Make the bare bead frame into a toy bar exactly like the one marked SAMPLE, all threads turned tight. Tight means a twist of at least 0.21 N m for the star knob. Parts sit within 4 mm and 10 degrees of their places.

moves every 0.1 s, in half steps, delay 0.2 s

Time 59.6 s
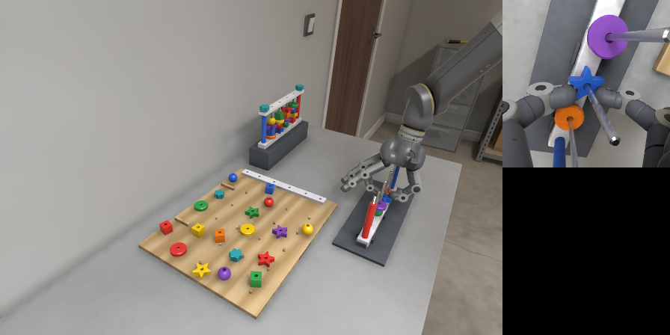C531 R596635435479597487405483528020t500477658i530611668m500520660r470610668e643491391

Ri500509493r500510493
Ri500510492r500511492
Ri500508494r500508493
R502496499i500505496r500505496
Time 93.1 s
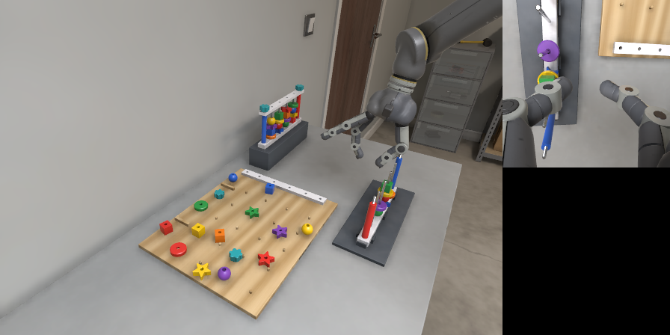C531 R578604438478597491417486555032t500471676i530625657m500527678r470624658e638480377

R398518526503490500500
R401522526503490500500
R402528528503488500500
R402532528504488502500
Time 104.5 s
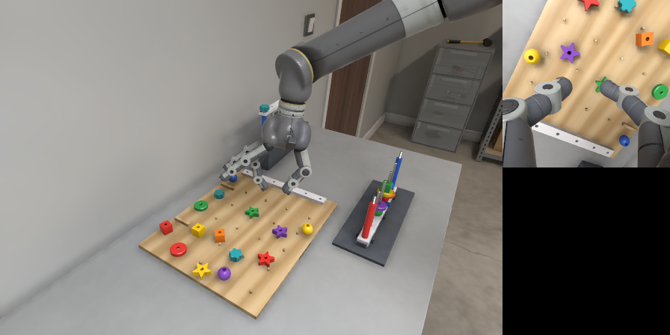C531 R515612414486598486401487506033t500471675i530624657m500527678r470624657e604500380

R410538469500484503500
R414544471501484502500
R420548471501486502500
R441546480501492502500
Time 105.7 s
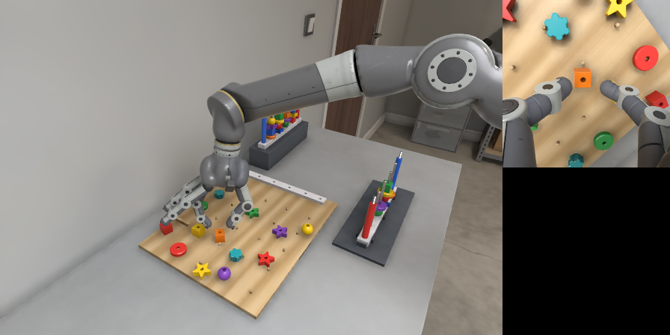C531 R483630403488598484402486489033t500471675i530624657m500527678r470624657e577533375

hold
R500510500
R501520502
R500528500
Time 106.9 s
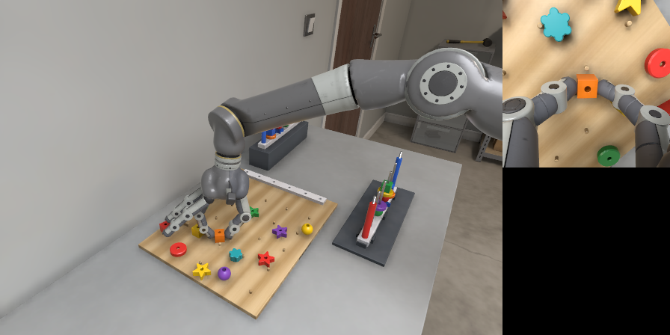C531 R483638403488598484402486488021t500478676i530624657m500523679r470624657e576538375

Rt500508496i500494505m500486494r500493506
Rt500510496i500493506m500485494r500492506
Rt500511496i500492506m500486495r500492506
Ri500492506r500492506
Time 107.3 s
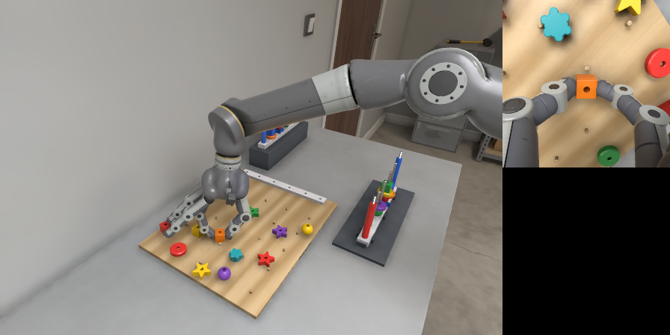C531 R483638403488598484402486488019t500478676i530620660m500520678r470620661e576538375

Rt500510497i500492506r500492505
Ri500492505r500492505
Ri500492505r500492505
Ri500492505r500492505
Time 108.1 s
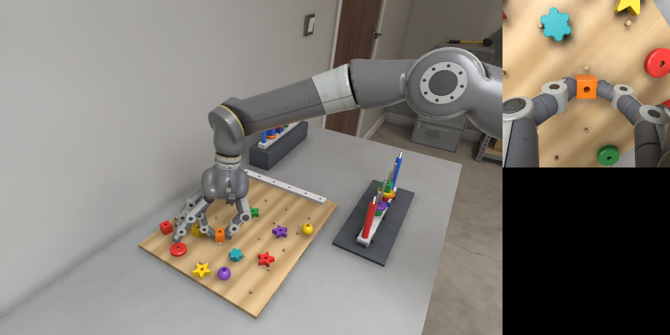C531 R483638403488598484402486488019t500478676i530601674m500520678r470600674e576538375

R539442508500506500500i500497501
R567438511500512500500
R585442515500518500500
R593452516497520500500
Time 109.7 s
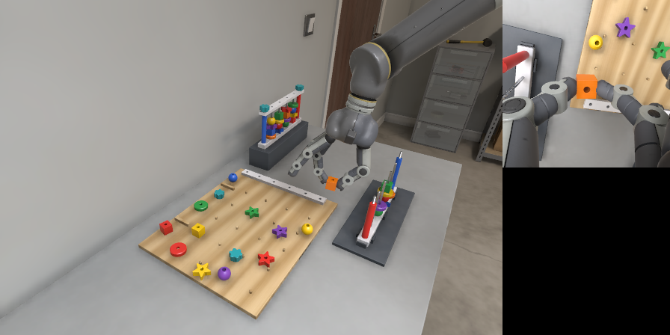C531 R555607416480598492410485541019t500478676i530594676m500520678r470594676e627480372

R603490519499520498500
R600492518499518498500
R579500514499512498500
R553506510
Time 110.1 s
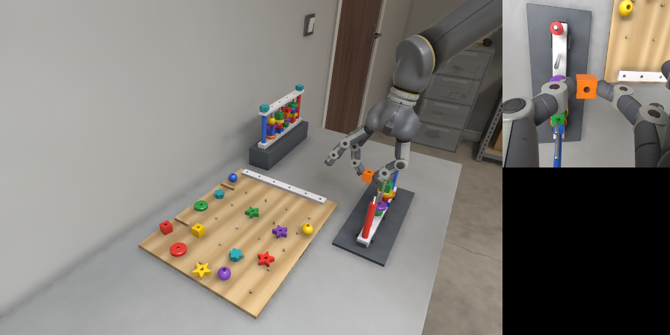C531 R578604420480598495418486555019t500478676i530594676m500520678r470594676e638473366

R526506505
hold
hold
hold
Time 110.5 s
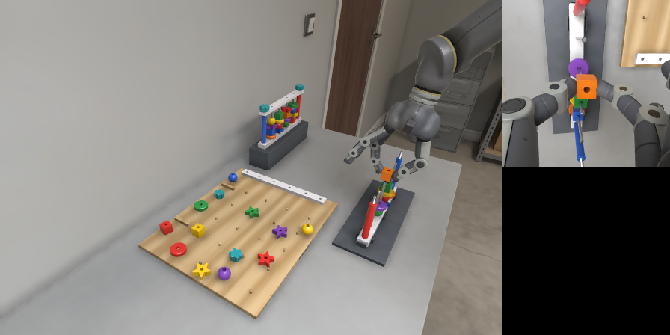C531 R588605422480598495420486558019t500478676i530594676m500520678r470594676e643471364

hold
R501502502
R501504502
R501506502
R501506502
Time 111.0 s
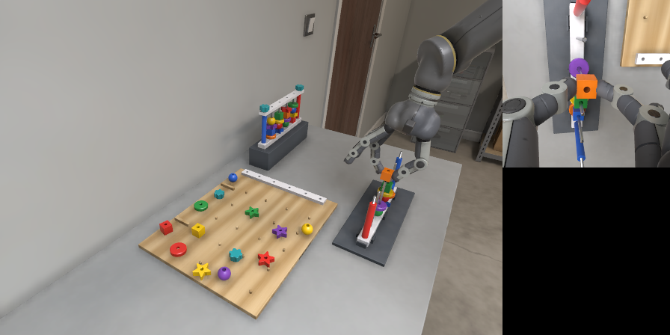C531 R588605422480598495419486558019t500478676i530594676m500520678r470594676e643472364

R500506500
R500506500
R500506500
R500506500
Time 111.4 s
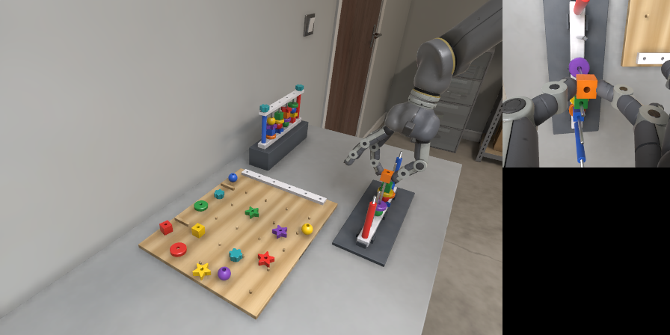C531 R589607423480598495419486558019t500478676i530594676m500520678r470594676e643472365

R500508500
R500512500
R500524500
R500538500
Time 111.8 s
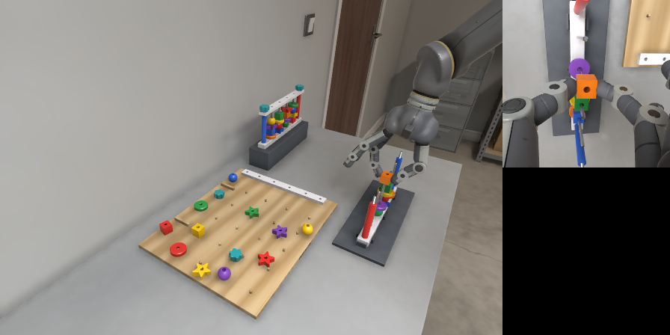C531 R589608422480598495419486558019t500478676i530594676m500520678r470594676e642473366

R500550500
R500552500
R500546500
R500536500t500508497m500490497
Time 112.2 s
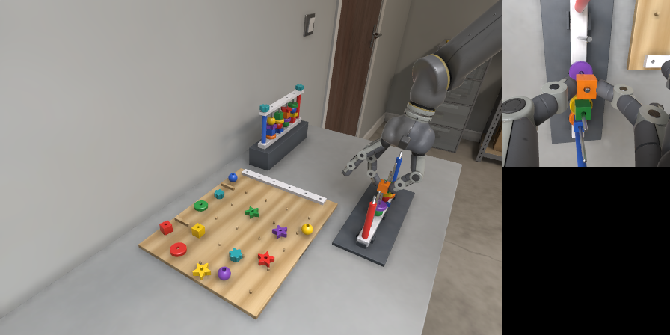C531 R588616422480598495419487558019t500478676i530594676m500520678r470594676e641476371

R500520500t500503499m500496499
Rt500499500m500501500
R500500500t500498500m500502500
Rt500496500m500503500
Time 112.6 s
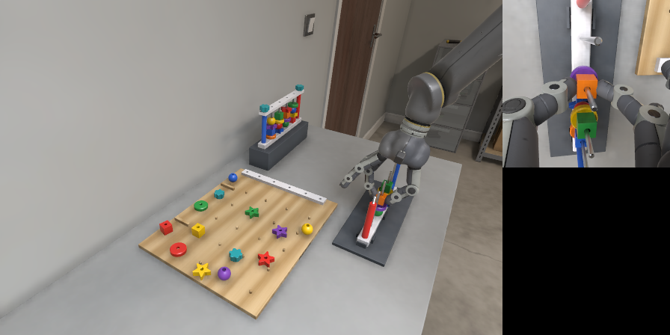C531 R589624422480598495419487558019t500478676i530594676m500520678r470594676e639479376

Rt500496500m500503500
Rt500495500i500514493m500504500r500514493
Ri500517491r500517491
Ri500517490r500520488
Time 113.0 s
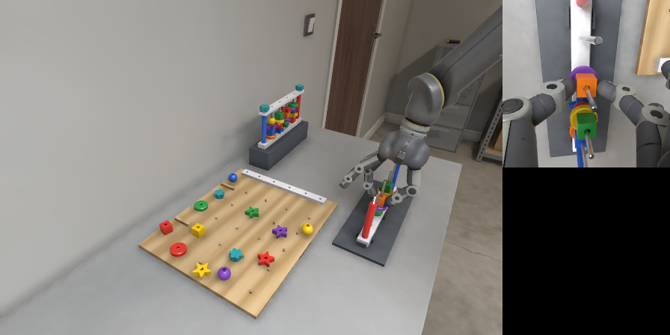C531 R588624423480598495419486558026t500474676i530594676m500524678r470594676e639479376

R500496500i500516489r500517488
R502476499i500513490r500513490
R500452500i500509493
R497428500r500504497
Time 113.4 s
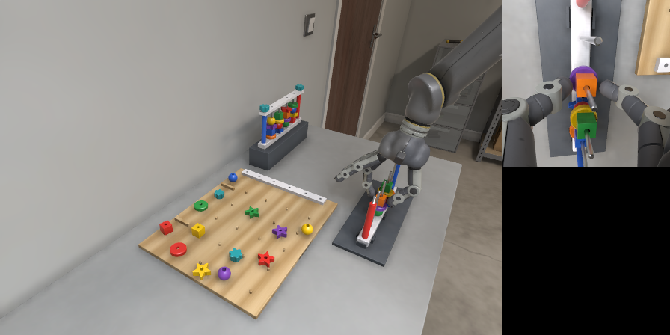C531 R588624422480598495419486558032t500471676i530615665m500527678r470616664e639479376

R489416499500502500500i500502498
R454436496498510501500
R415464492497518502500i500501499
R395488493492526503500i500504496
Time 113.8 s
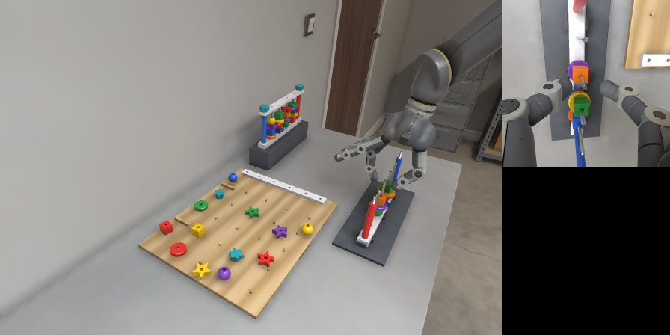C531 R588609422480598496420486558033t500471676i530624658m500527678r470625657e642473367

R393498489492532506500i500504496
R399502490493534508500
R401504490496534508500i500504496
R403506489496536508500
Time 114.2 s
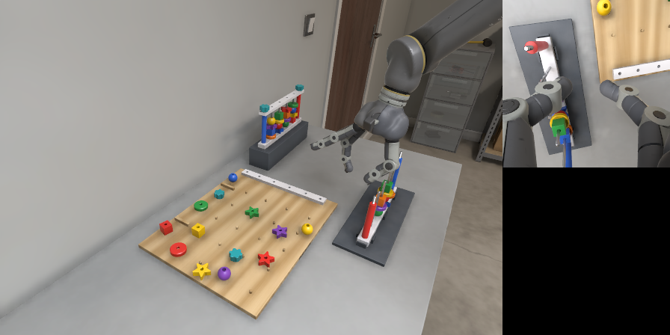C531 R567605420477597496433487573033t500471676i530622659m500527678r470625657e633474366

R407506491496536508500
R410508491497536510500
R411510490499536511500i500504496
R413510489499534511500
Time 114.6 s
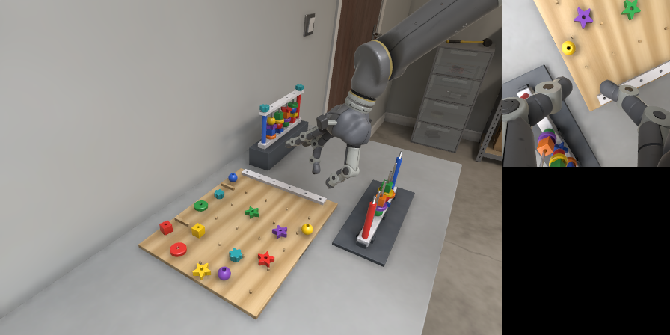C531 R545606418471596499456487589033t500471676i530622659m500527678r470625657e622478367

R414510491499534511500
R415512492499536511500
R416514489500536510500
R416514489500536510500
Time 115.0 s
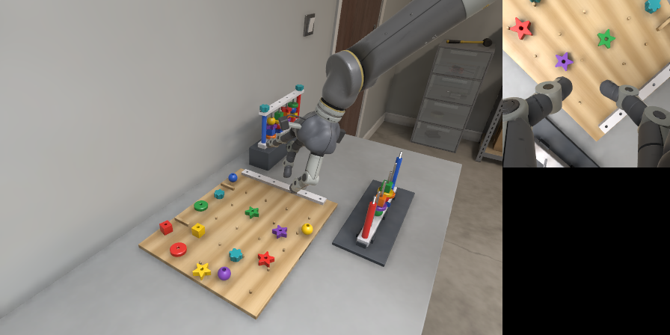C531 R525608416465593506482487598033t500471676i530622659m500527678r470625657e611482364

R414514491503536510500
R414514491503536510500
R413516489503536510500
R413518492503536510500
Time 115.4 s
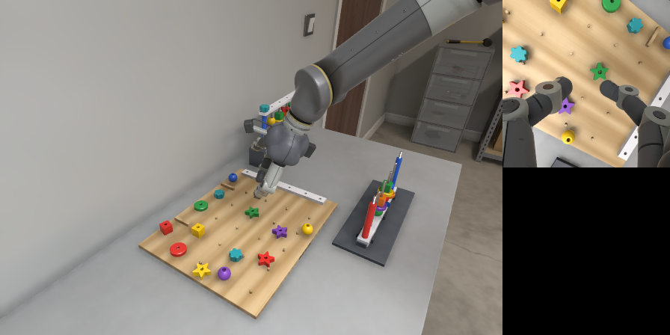C531 R506611414461591516511488599033t500471676i530622659m500527678r470625657e597488357

R410520491505536509500
R410520491506536508500
R407522488507536509500
R404526491507534509500
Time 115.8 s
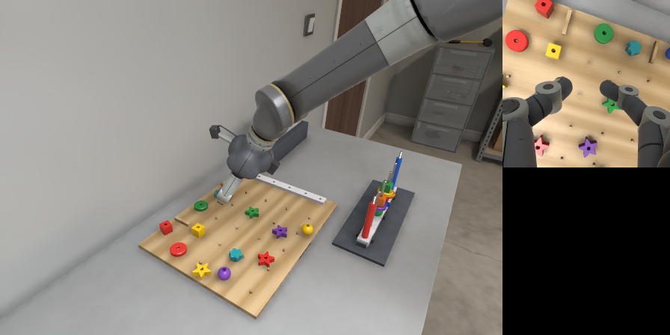C531 R486615412461588527539489591033t500471676i530622659m500527678r470625657e580500345

R404528491506532508500e438612457
R417528491508528507500e454604483
R434528493506524505500e468598495
R442528497505520506500e474602505
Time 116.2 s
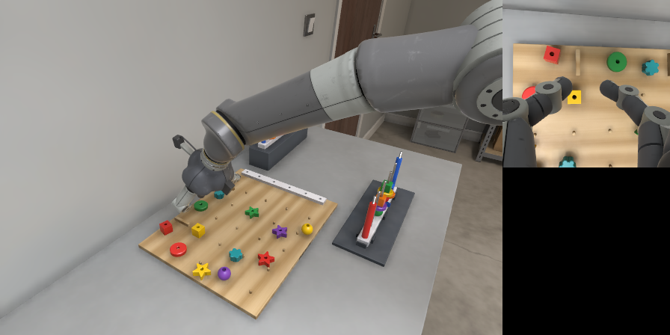C531 R465620410465585540562489578033t500471676i530622659m500527678r470625657e564522332

R449532496504514505500
R462538497502508503500
R477528500
R490512500
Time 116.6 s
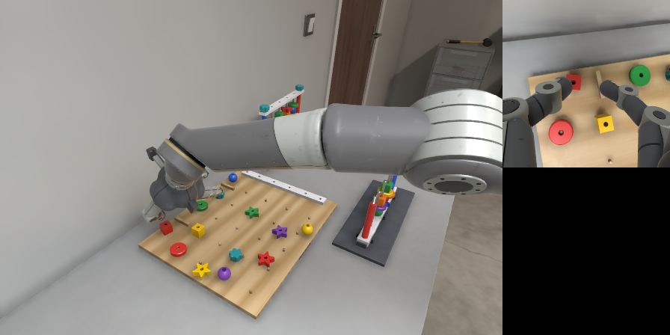C531 R452627408470582548574488566033t500471676i530622659m500527678r470625657e559544333

hold
hold
hold
hold
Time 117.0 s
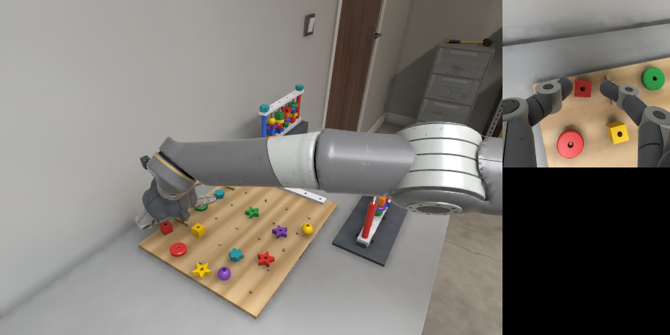C531 R449631408470582549575488565033t500471676i530622659m500527678r470625657e558552337

hold
R500502500
R500510500
R500520503
R500528503
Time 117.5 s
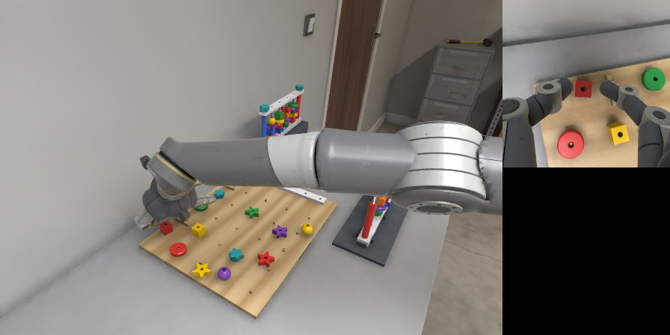C531 R449631408470582549575489565033t500471676i530622659m500527678r470625657e558552336

R501532502
R500526500
R499518498t500505500i500503497m500495500
R500512500
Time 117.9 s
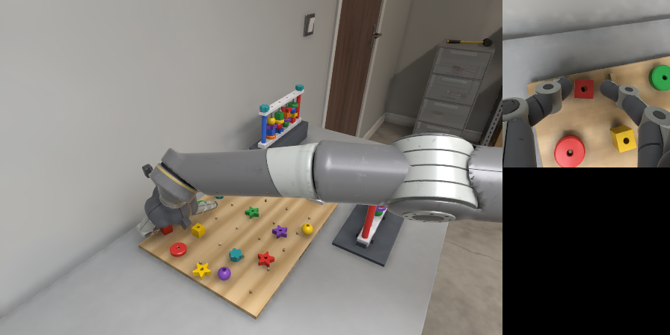C531 R449637409470582549575488565033t500471676i530622659m500527678r470625657e558557338

Rt500505500m500495500
Rt500505500i500503497m500495500
Rt500506500m500495500
Rt500503500m500499500
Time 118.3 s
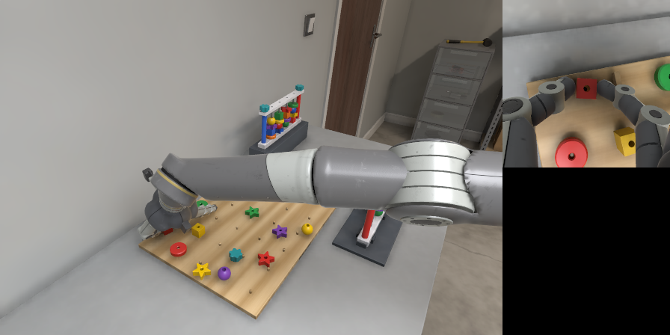C531 R448639408469582549575489565024t500475676i530621660m500522678r470625657e559559339

Rt500504499i500503497m500494498
Rt500507497i500499500m500488495r500496504
Rt500510496i500496504m500484494r500491507
R500502500i500494505r500491507
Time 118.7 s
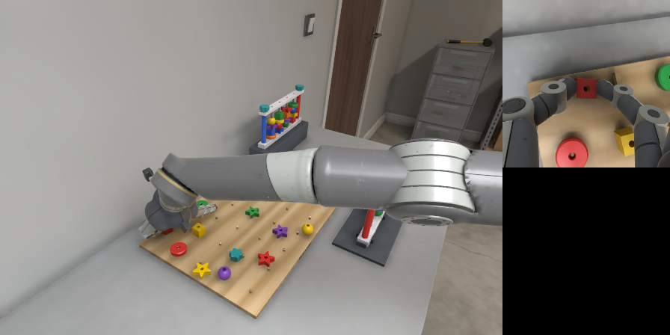C531 R448639408469582549575489565020t500477676i530620661m500521678r470624657e559559339

Rt500510496i500494504r500492506
Ri500494504m500485495r500492505
Rt500508497i500495504m500487495r500492505
Rt500505498i500493504m500491497r500492505
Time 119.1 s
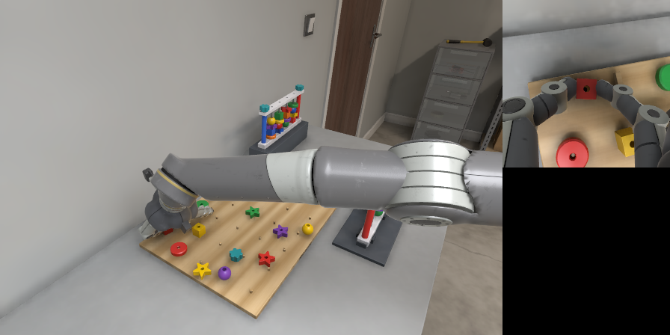C531 R448639408469582549575489565019t500478676i530612668m500520678r470614666e559559339

Rt500504499i500496502m500493498r500492505
R500498500i500499500r500493504
R500490500i500498501
R504474499i500497501r500499500
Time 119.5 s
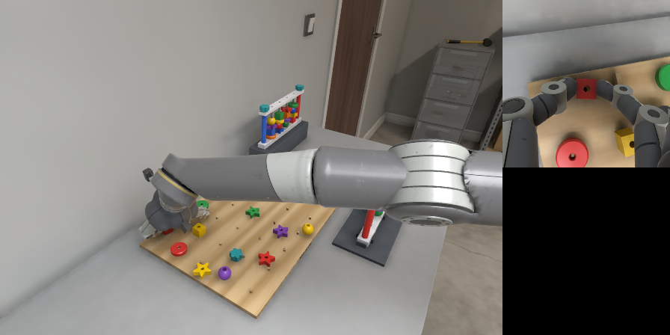C531 R448639408470582549575489565019t500477676i530605672m500520678r470604672e559559339

R510458500500502500500
R529450498500506500500r500501499
R548448500500512500500
R564446498500516500500m500492497
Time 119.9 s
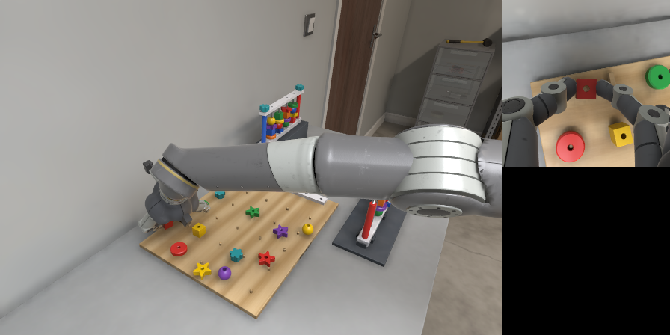C531 R450633408470582549575489565020t500477676i530602672m500520678r470601673e558553336

R578448500502522499500t500506498i500498501m500490497r500498501
R588452500500526497500t500507497i500496503m500489496r500496502
R591456500500530497500t500508497i500495503m500487496r500495503
R592460502500532497500t500509497i500495502m500486495
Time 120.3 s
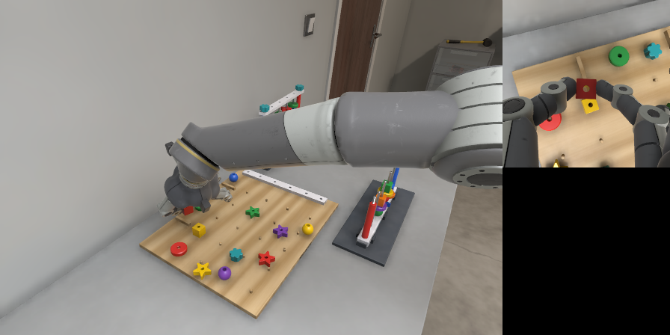C531 R466621408476581553584489554019t500477676i530601673m500520678r470601673e560533324

R595464502500532497500t500510497m500485495r500497502
R597466501502532499500i500498501
R597468501502532499500r500498501
R595470502499534498500
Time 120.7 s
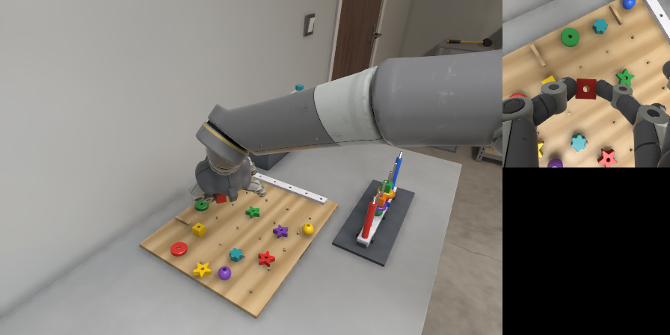C531 R484614408488582556592489536019t500477676i530596676m500520678r470597675e564520313

R595472502499534498500
R596472504500534497500
R597474501500536497500
R598476502500536497500
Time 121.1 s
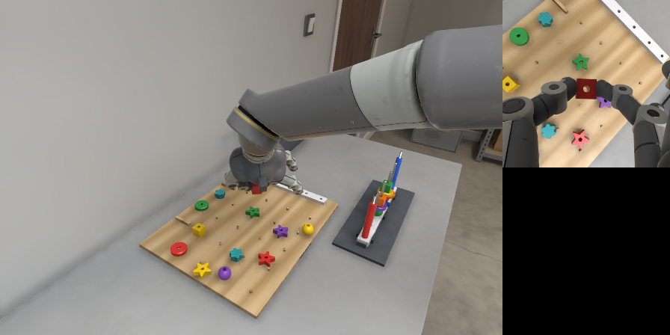C531 R508606409503582557599490510019t500478676i530595676m500520678r470595676e569513304

R596478504500534497500
R598480502500532497500
R601482503500534497500
R599484504502534499500
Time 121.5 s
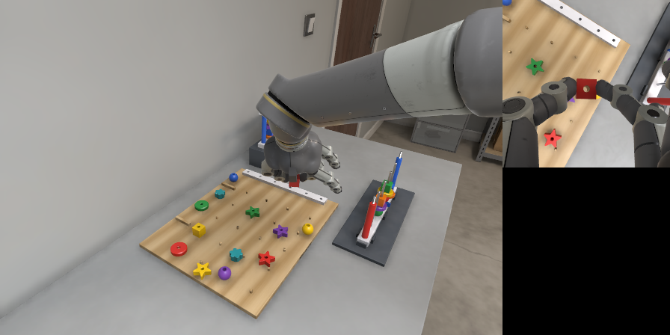C531 R527602409516582555599489488019t500478676i530595676m500520678r470595676e573508299

R599488504502532499500
R599492504499530498500
R599496504499528498500e510484503
R601504506500526497500e506490505
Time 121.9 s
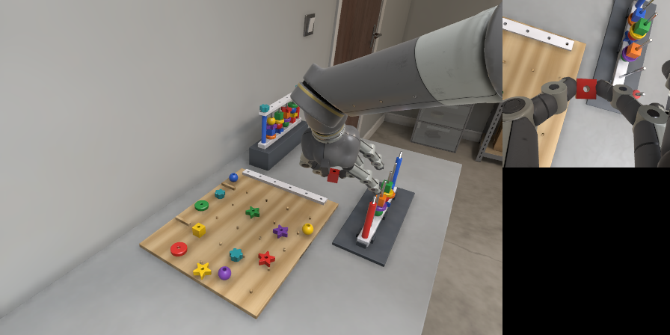C531 R553599409530582549592489462019t500478676i530595676m500520678r470595676e576505295

R598514505500526497500t500508497i500499500m500487495
R578526503500520500500t500509497m500485495
R548536500500510500500t500508497m500487495
R523530500500504497500t500507498m500488496
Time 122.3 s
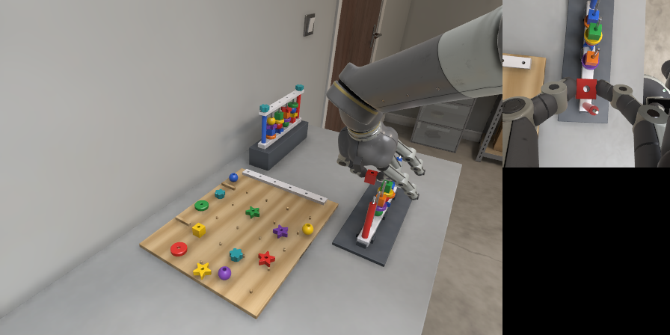C531 R575601410539582542583489445019t500478676i530594676m500520678r470595676e578503296

R507514499t500504499i500501500m500493498
Ri500504498r500503498
Ri500505498r500505497
Ri500505497r500506497
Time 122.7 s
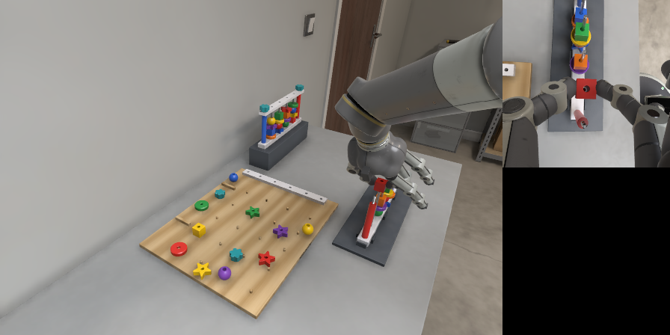C531 R579606410541582541581488442019t500477676i530595676m500520678r470595676e576505297

hold
Ri500503498r500503499
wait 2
R500502500
R502504499
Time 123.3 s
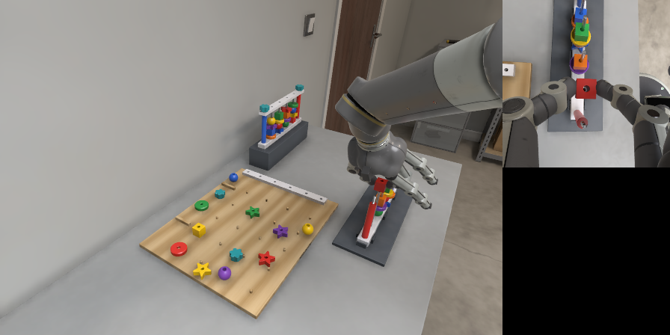C531 R579606410541582541581488442020t500477676i530601673m500520678r470602673e576505297

R502504499
R500504500
R501504502
R501504502
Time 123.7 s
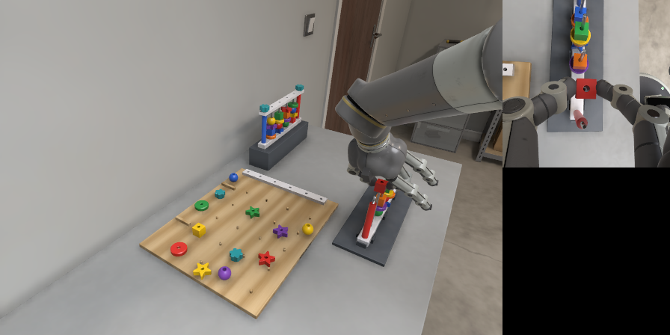C531 R579606410541582541581488442020t500477676i530601672m500520678r470602673e576505297

R500506500
R500508500
R500508500
R500512500
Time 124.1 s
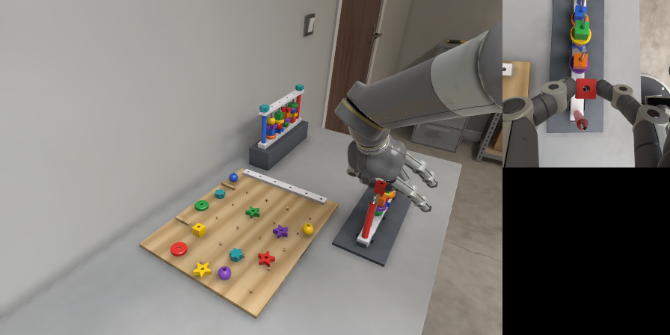C531 R579608410541582541581488442020t500477676i530601672m500520678r470602673e575506297

R500524500
R500540500
R500550500
R500556500
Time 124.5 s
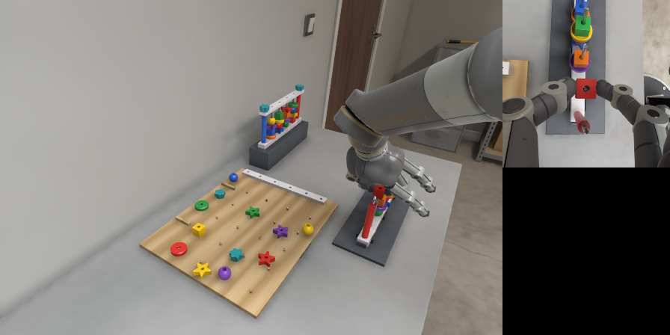C531 R579612410541582541581488442020t500477676i530601672m500520678r470602673e574508298

R500558500t500505498m500492497
R500558500t500506498i500498501m500490497r500498501e484524515
R500550500t500507498i500496502m500489496r500496502
R500538500t500508497i500495503m500487495r500495502
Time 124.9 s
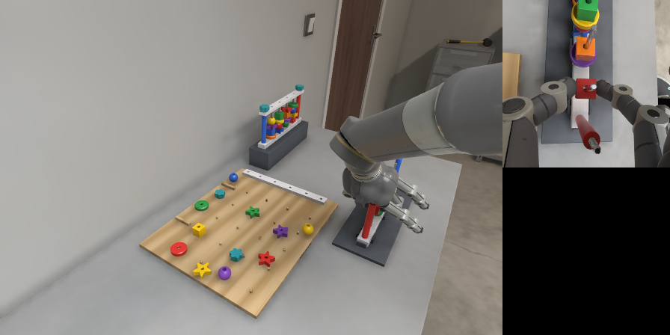C531 R579625410541581541581488442019t500477676i530601672m500520678r470602673e569515300

R500522500t500507498i500496503m500489496r500495502
Rt500505499i500498501m500493498r500498501
R502500499i500502499r500502499
Ri500504498r500504498
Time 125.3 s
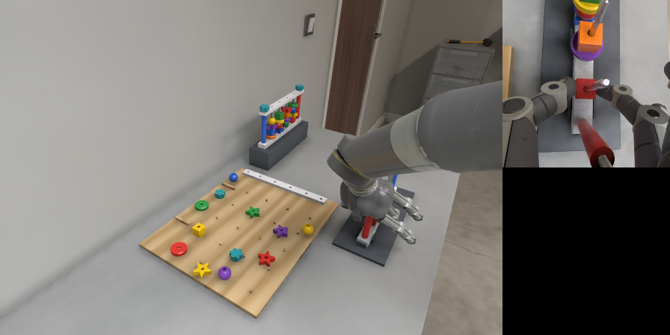C531 R579632410541581541581488442019t500477676i530597675m500520678r470597675e567519302

Rt500505498i500505498r500504498
hold
Rt500501500i500503498m500496499r500503498
Rt500485505i500508495m500514504r500509495
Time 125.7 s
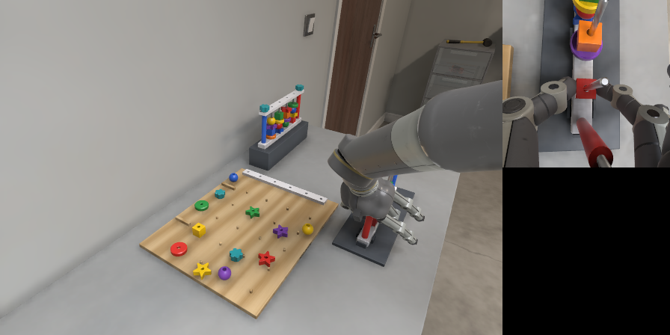C531 R579632410541582541581488442020t500477676i530601673m500520678r470600674e567519302

Rt500460507i500515490m500536507r500516490
Rt500441501i500516489m500560501r500519487
Rt500449496i500514490m500553496r500515488
Rt500466493i500509493m500535493r500509493
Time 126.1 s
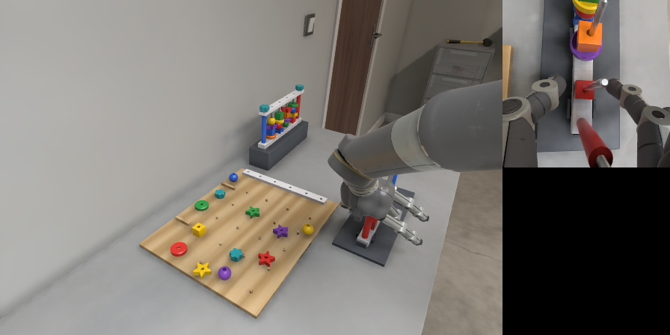C531 R579632410541582541581488442068t500453683i530612666m500545685r470613666e567519302

Ri500505496
Rt500491497
hold
R500488500t500505499m500492500
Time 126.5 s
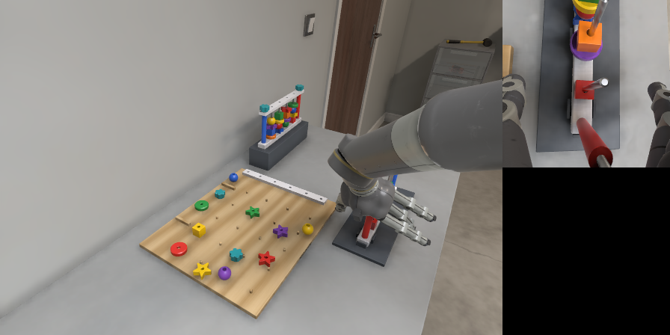C531 R579632410541582541581488442152t500411677i530624658m500589679r470625656e567519302

R500468500t500510499m500489499
R500442500t500510499m500490499
R500420500t500509499m500490499
R497416500500496500500t500508500m500488500
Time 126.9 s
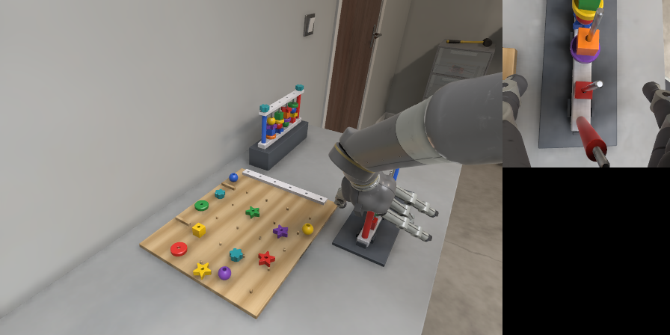C531 R579627410541582541581488442139t500417677i530624657m500580678r470625657e568517301

R493422501498490501500t500507500m500488500
R486440501497480500500t500506500m500488500
R479462499497472500500t500507499m500488500
R473478498498466501500t500507499m500488500e535454496
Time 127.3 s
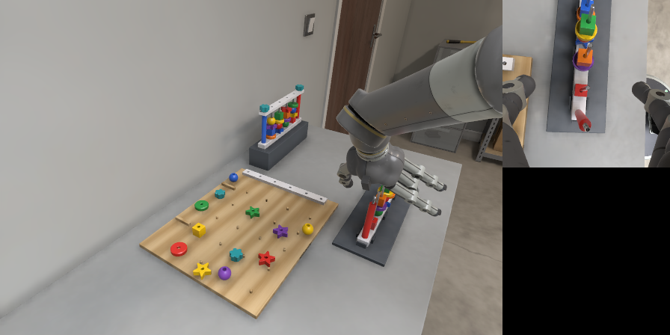C531 R579611410538582542583489446119t500425676i530624657m500568678r470625657e575506298

R468486497497464502500t500508499m500488500
R467492500496464501500t500509500m500488497
R467496500497466500500t500509500m500488492
R468498497497466500500t500510500m500487485
